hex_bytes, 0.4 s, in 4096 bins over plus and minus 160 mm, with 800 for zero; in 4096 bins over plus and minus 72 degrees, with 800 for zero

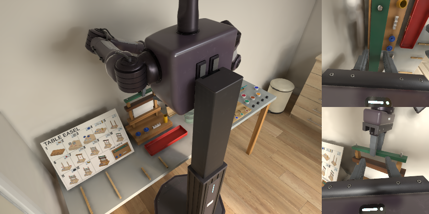R -70 736 948, -90 7 43, 42 -9 90, 46. L -170 751 998, -13 99 -9, 58 1 -82, 36. Base. Camera 1797, -4 66 75, 100 7 0

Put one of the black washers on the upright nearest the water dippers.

80080080080080080093F806801666800800800AC7800800800
